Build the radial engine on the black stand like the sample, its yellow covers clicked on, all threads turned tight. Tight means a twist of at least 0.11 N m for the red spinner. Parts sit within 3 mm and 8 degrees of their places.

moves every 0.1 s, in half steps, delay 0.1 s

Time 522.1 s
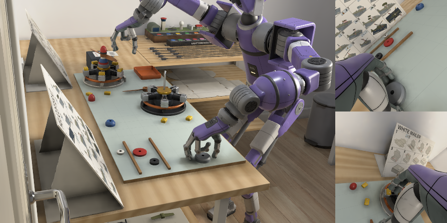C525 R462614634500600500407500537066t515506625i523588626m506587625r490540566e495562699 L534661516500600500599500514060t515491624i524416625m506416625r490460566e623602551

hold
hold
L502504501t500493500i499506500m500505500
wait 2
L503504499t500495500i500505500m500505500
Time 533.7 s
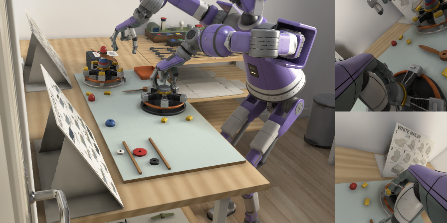C525 R462614634500600500407500537066t515506625i523588626m506587625r490540566e495562699 L503643614497600497599503514042t515482624i524427625m506424625r490457556e581582565

Lt501485497i499506499m500509498
L500498500t500495500i500502500m500503500
Lt500501500i500499500m500499500e498494504
Lt500501500i500499500m500499500
Lt500501500i500498500m500498500
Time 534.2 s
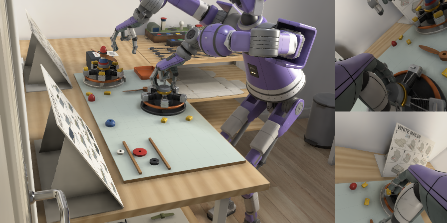C525 R462614634500600500407500537066t515506625i523588626m506587625r490540566e495562699 L503643614497600497599503514045t515484624i524426626m506423626r490457556e581582565

L500498500t500502500i500497500m500498500
L500482500t500505500i500492500m500494500r500501502
L501460498t500506500i500492500m500493500r500501505
L501434498m500496500r500501505e511462506
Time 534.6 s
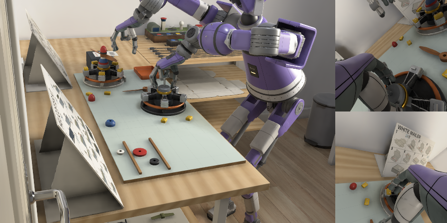C525 R462614634500600500407500537066t515506625i523588626m506587625r490540566e495562699 L503640614497600497599503514053t515487624i524420626m506418625r490458557e582581565

L500416500r500501506e514452508
L499426502r500501505e511458508
L500452500r500501504
L500478500
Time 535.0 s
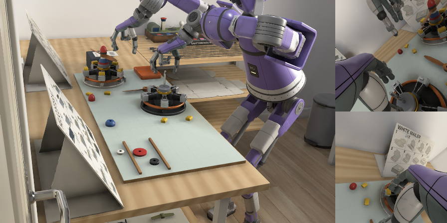C525 R462614634500600500407500537066t515506625i523588626m506587625r490540566e495562699 L503626614497600497599503514060t515491624i524417626m506416625r490459564e584573566

Lr500500501
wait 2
Li499498500m500501500
Lt500505501i497493501m499512496
Lt500513500i495485500m499530481
Lt500518499i493482498m500535462
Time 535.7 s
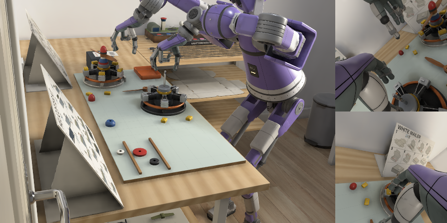C525 R462614634500600500407500537066t515506625i523588626m506587625r490540566e495562699 L503624614497600497599503514061t515492625i523414626m506419625r490460566e585571567

Lt501516498i494486497m501525458
Li496492498m501512472
Lt500504499
Lm500502494
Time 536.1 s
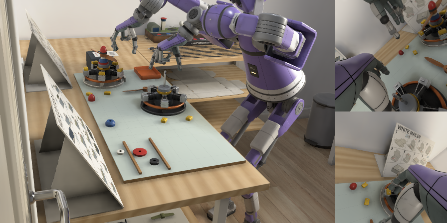C525 R462614634500600500407500537066t515506625i523588626m506587625r490540566e495562699 L503624614497600497599503514071t515511623i516395624m506455581r490460566e585571567

hold
L498502508500498500500t500490502i500505502
L494508524500496500500t500484502i500511502
L488522548501494498500t500485501i500511501
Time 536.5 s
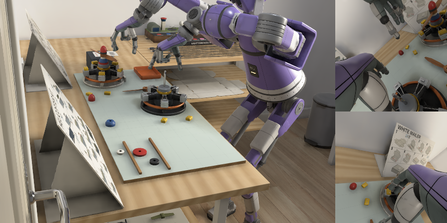C525 R462614634500600500407500537066t515506625i523588626m506587625r490540566e495562699 L503624614497600497599503514069t515510623i515395624m506457575r490460566e584571567

L482542575501488498500t500489500i500512500
L477560592501484498500t500491500i500511500e420510563
L475570596504480497500t500488500i500512500
L480578587504480497500t500488500i500512500
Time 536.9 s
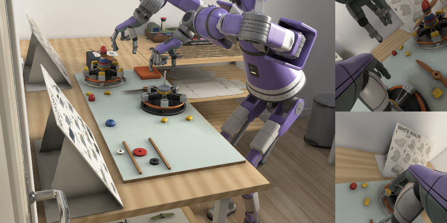C525 R462614634500600500407500537066t515506625i523588626m506587625r490540566e495562699 L500632629498600498598502522044t515493625i515411625m506457575r490460566e572573576

L484584571503482499500t500490500i500511500
L489572549502488501500t500492500i500512500e455558541
Re500500500 L496554525500494500500t500499500i500504500e475564516
L498532508t500496499i500506499m500500499e489546503
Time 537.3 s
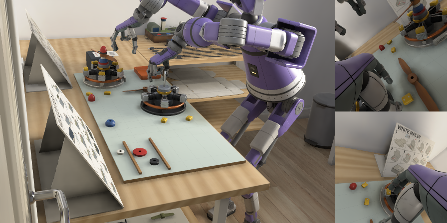C525 R462614634500600500407500537066t515506625i523588626m506587625r490540566e495562699 L496649644500600500594500534024t515480625i515426626m506457575r490460566e558582589

Lt500499500i500503500e496526498
Lt500498500i500502500
Lt501491498i501508498m500500499r500500499
Lt500498500i500502500m500499501r500500501
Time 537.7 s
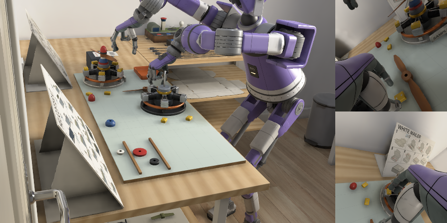C525 R462614634500600500407500537066t515506625i523588626m506587625r490540566e495562699 L496653645500600500594500535020t515478625i515430625m506457574r490460566e556589589

Lt500496499i500504499m500499500r501500500
Lt500491498i500508498m500500498r500500498
Lt500498500i500501500m500500501r501500500
Lt500493499i500506499m500500499r500500499
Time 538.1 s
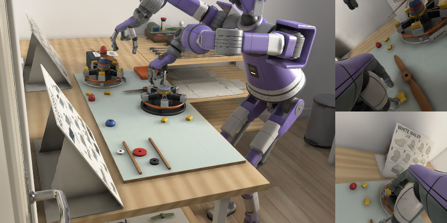C525 R462614634500600500407500537066t515506625i523588626m506587625r490540566e495562699 L496653645500600499594500535011t516471623i516436624m506456573r490460565e557589589

Lt499507502i499493502m500500502r500500502
hold
hold
hold
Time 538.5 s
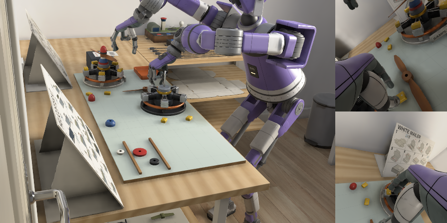C525 R462614634500600500407500537066t515506625i523588626m506587625r490540566e495562699 L496653645500600500594500535012t515472624i515434625m506457574r490460566e557589589

hold
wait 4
L500518500502498501500e498522499
L500536500e498548495
L499542497502498501500e500548496
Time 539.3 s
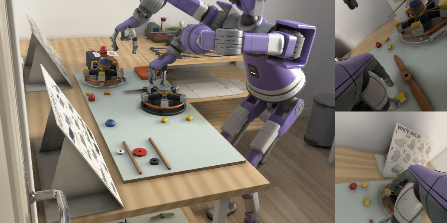C525 R462614634500600500407500537066t515506625i523588626m506587625r490540566e495562699 L496654645500600500594500535016t515475625i515432625m506457574r490460566e556591589

L500536500e499540497
L500518500e500524500
hold
hold
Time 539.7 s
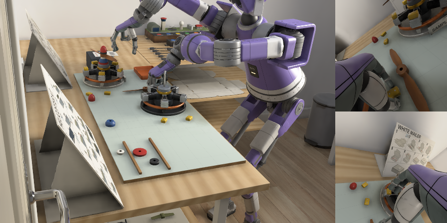C525 R462614634500600500407500537066t515506625i523588626m506587625r490540566e495562699 L496661645500600501593500536016t515475625i515432625m506457574r490460566e556599588

hold
L500502500500502500500t500495500i500503500
L500504500500504500500t500493500i500505500
Lt500493500i500505500
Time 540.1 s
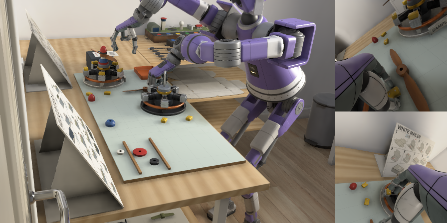C525 R462614634500600500407500537066t515506625i523588626m506587625r490540566e495562699 L496661645500600501593500536015t515474625i515432625m506457574r490460566e557599588

Lt500492499i500505500
Lt500491499i500505500
L498504499i501506500
Lt501492499i501506500
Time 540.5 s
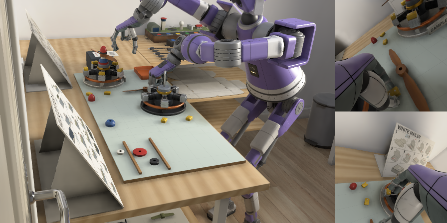C525 R462614634500600500407500537066t515506625i523588626m506587625r490540566e495562699 L496661645500600501594500535008t514470625i515438626m506457574r490460566e557599588

L498502499t501493498i501504499
L498490499t501488496i501509496m500500498r500500498
L501472498500496500500t502483494i502514494m500500497r500500497
L508446493500484500500i503515494m500500497
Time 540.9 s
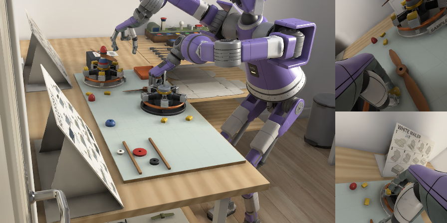C525 R462614634500600500407500537066t515506625i523588626m506587625r490540566e495562699 L496660645500600501594500535005t515468625i516439626m506457574r490460566e557599588

L518434485500470500500m500500497r500500497
L530430473500458500500i502515495m500500497r500500497e503460499
L540440465500452500500m500500497e505458498
L548452458500448500500m500500497r500500497e510458494
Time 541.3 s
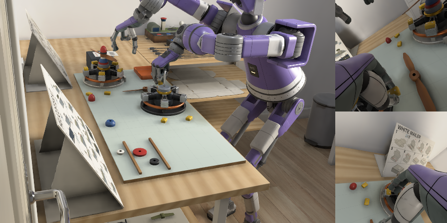C525 R462614634500600500407500537066t515506625i523588626m506587625r490540566e495562699 L499648642499600501585500552004t515467624i517440625m506456570r490459562e557593588

Re500500500 L553466454500450500500e516452488
L550486454498458499500m500500497r500499497e519450485
L543504459499468497500e517464489
L528514474499480497500m500500497r500499498
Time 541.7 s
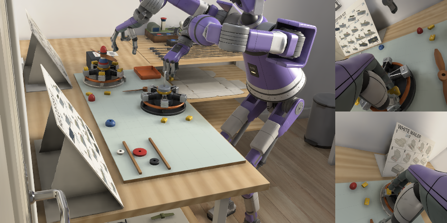C525 R462615634500600500407500537066t515506625i523588626m506587625r490540566e495562699 L510641633498600501563500578004t515467624i515439626m506456567r490459559e560583585

L516522488501488498500
L504514497m500499498r500499498
hold
L500502500498500499500
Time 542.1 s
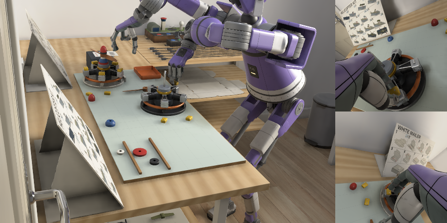C525 R462614634500600500407500537066t515506625i523588626m506587625r490540566e495562699 L514644629499600501554500584004t515467624i515439626m507456564r490458557e562582584

hold
hold
L499502502494496499500e492488514
L500506504489492499500
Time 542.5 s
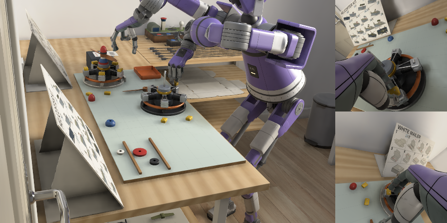C525 R462614634500600500407500537066t515506625i523588626m506587625r490540566e495562699 L514644629499600500554500584005t515467624i515439626m507455564r490457556e561582584

L500508504492494498500e488488523
L499512502e495488513
L500510500e499490506
L500508500
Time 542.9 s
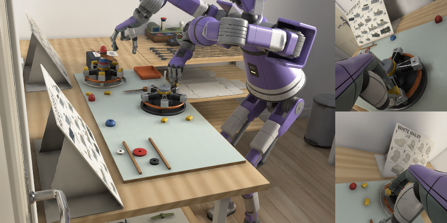C525 R462614634500600500407500537066t515506625i523588626m506587625r490540566e495562699 L514645630501600495551504586005t515467624i515439626m507455564r490457556e559580589

L500506500500500500500
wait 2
L502504501t501490497i502511496m500500499
Lt500497499i500503499m500500499
L500502500t500501500i500499500m500500501
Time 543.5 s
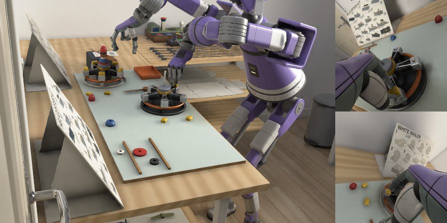C525 R462614634500600500407500537066t515506625i523588626m506587625r490540566e495562699 L514646629500600495551504586005t515468624i516440625m507455563r490457556e559579589

Lt500501500i500498500m500500501
Lt500501500
Lt500502500i499497500
Lt500506500i499493500m500500502r500501502
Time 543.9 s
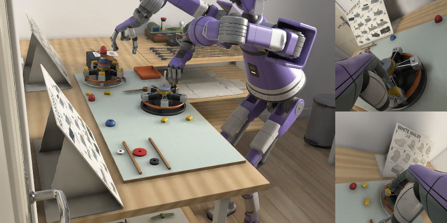C525 R462614634500600500407500537066t515506625i523588626m506587625r490540566e495562699 L514646629500600495551504586008t514470624i516438625m507455564r490457556e559579589

L500500500t501507500i500491500r500501505
L502488501t501505500i500491500m500503505r500501505
L504474502i500493500m500501504r500501506
L509476509503500499500i500499500m500500506r500501505
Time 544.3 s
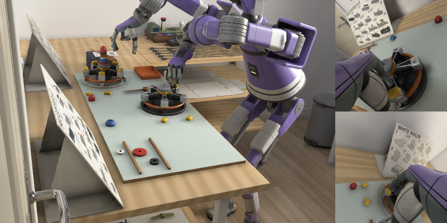C525 R462614634500600500407500537066t515506625i523588626m506587625r490540566e495562699 L514644630500600495551504586018t515476625i515429625m507457568r490459560e559579589

L514486517506500501500i500502500m499499505r500501505
L515500519506500501500i500503500m499500504
L511508513504500500500m500500502
L505512507t500499500i500502500
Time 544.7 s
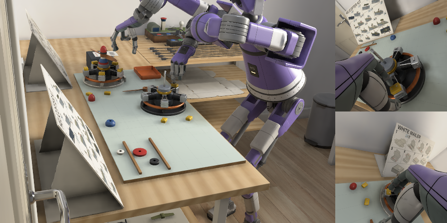C525 R462614634500600500407500537066t515506625i523588626m506587625r490540566e495562699 L517642633500600499551501586019t515476624i515429625m506457573r490460566e560578589

L501514503m500500501
L502520501
L502526501
L502532501
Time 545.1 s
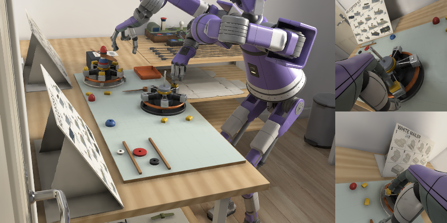C525 R462614634500600500407500537066t515506625i523588626m506587625r490540566e495562699 L517643633498600498551502586017t515475624i515430625m506457574r490460566e559579589

L503536504
hold
L503528504i500500502e498508499
L503504504e503494499
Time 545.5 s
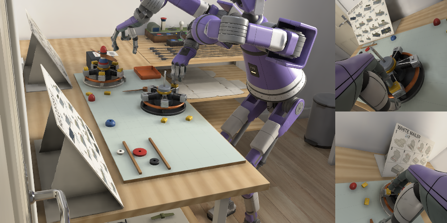C525 R462614634500600500407500537066t515506625i523588626m506587625r490540566e495562699 L517644633497600497550504586017t515475624i515431624m506457574r490460566e559579589

L503478504e510474499
L502476501i500502501e510474499
Li500501500
hold
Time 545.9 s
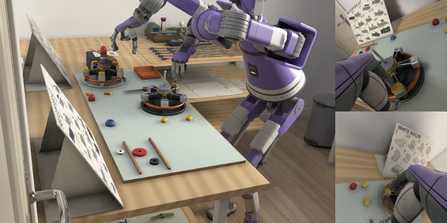C525 R462614634500600500407500537066t515506625i523588626m506587625r490540566e495562699 L517640634500600499551501586017t515476625i515431626m506457574r490460566e560575590

Li500500499
L499498497t500501500i500499499
L501488489t500503500i500497500
L507480474
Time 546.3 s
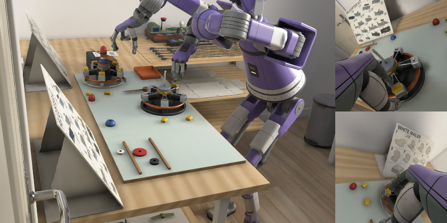C525 R462614634500600500407500537066t515506625i523588626m506587625r490540566e495562699 L517640633500600499551501586017t515476625i515431625m506457574r490460566e560574589

L514480441
L519488406
L525502384e581500414
L528514378e588508418
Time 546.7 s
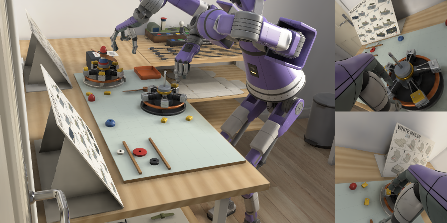C525 R462614634500600500407500537066t515506625i523588626m506587625r490540566e495562699 L520637619500600500551500586021t515478625i515428626m506457574r490460566e568573579

L528526378e591516425
L526538382
L522550401
L517556423
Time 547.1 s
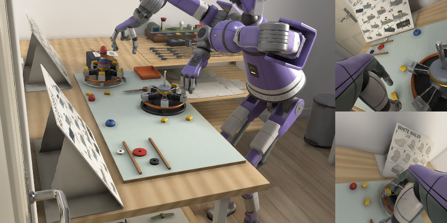C525 R462614634500600500407500537066t515506625i523588626m506587625r490540566e495562699 L526643593500600500551500586021t515478625i515428626m506457574r490460566e587577563

L511552454
L503536481
L500520496
hold
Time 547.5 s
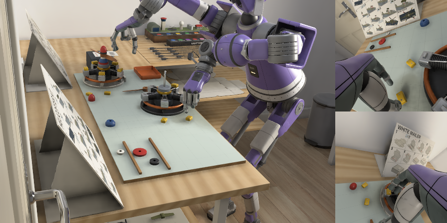C525 R462614634500600500407500537066t515506625i523588626m506587625r490540566e495562699 L528652585500600499551500586021t515478625i515428626m506457574r490460566e595584558

hold
hold
L499516502e495500502
L499534502502500501500
L497540501
